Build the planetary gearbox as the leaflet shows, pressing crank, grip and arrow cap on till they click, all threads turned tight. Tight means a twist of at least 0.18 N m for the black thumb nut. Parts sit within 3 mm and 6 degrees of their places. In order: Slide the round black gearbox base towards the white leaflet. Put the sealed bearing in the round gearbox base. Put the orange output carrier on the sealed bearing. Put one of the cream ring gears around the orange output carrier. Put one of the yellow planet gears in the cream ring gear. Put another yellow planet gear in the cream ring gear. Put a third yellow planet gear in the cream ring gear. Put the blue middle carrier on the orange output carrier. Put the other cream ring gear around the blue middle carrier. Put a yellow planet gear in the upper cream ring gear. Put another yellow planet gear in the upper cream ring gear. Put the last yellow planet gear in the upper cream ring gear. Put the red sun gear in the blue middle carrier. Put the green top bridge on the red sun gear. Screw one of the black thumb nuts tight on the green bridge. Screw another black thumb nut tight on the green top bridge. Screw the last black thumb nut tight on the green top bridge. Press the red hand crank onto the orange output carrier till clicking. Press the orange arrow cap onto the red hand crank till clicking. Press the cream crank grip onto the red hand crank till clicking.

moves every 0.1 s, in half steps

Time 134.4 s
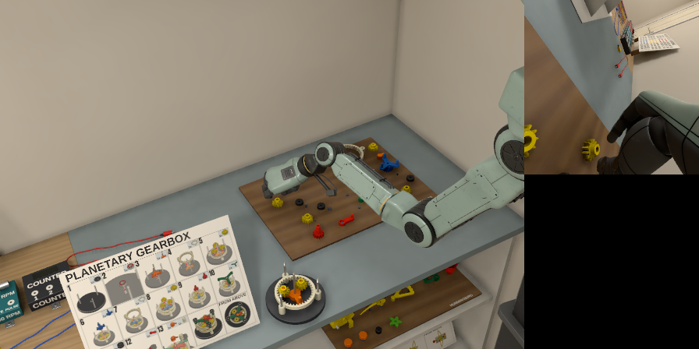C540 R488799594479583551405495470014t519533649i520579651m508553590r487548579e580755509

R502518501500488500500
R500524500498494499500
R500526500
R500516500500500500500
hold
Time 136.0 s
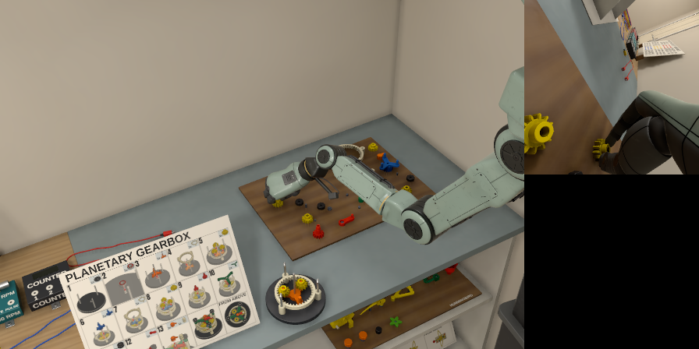C540 R488804593478584550406495466004t519539649i522570650m508553584r487548574e580754511

Rm500500497
R500498500
R502470497r500501499
R502438491
R504426470500496500500t500504499i500496499
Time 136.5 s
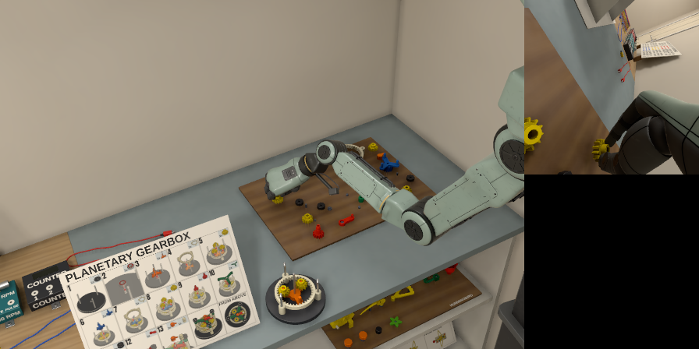C540 R488797593477583550406495466004t519539649i522570650m508553581r487550572e580755510

R507434447500490500500r500500501
R511452432500480500500t501505498i501495498
R510468423500470500500r499500500
R512476412500466500500r500500499
R515478402500466500500
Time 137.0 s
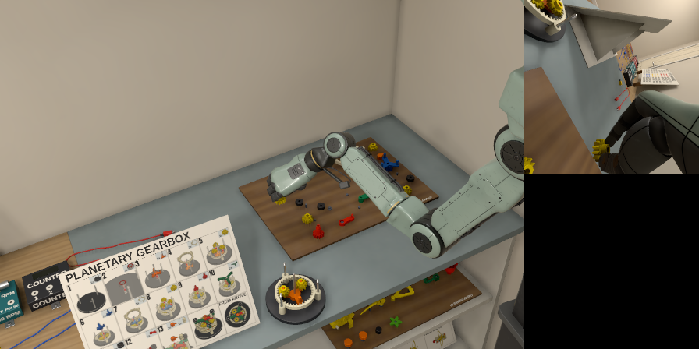C540 R490784573467583545415495447004t519539648i522570650m508553581r486550572e585759503

R514476396499468502500
R513476398497468500500
R512476399498468499500
R513478398498468499500
R514476399500466500500
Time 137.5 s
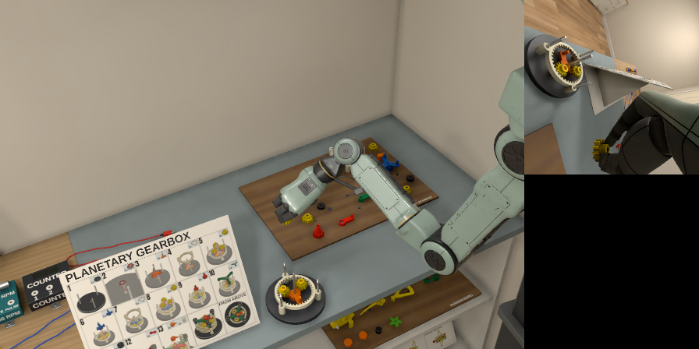C540 R494777544455583534434495425004t519539648i522570650m508553581r487550571e590763493

R513476398500466500500
R513476398497468500500
R513476398497468500500
R512476399498466499500
R512478399500466500500
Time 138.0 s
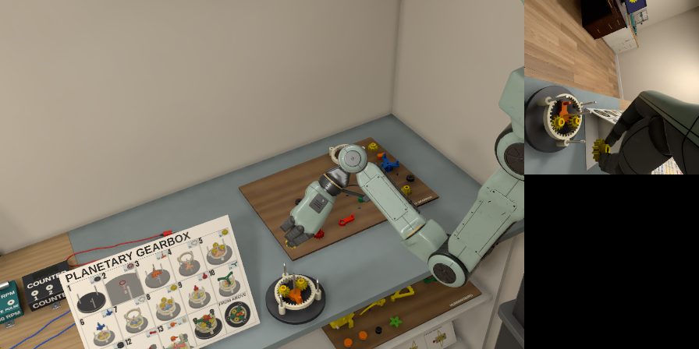C540 R498771516447582519460496408004t519539648i522570650m508553581r487550571e592765486

R511484409499466502500
R510494421497466500500
R507524434498476499500
R506554448498488499500
R504574470t501505499i500496499
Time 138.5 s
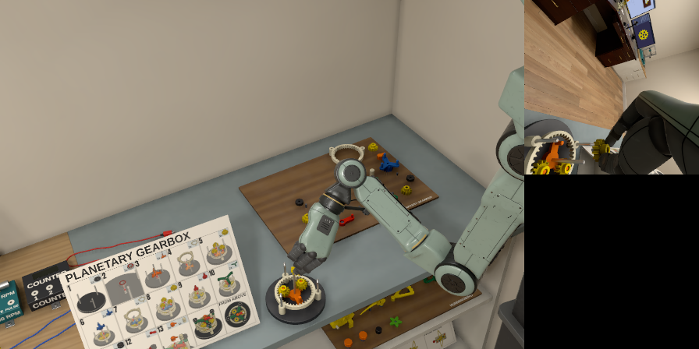C540 R500774495444582507482496402004t519539648i522570650m508553581r487550571e596767480

R502584488
R501578498i500495499
R502564501
R500536500
hold
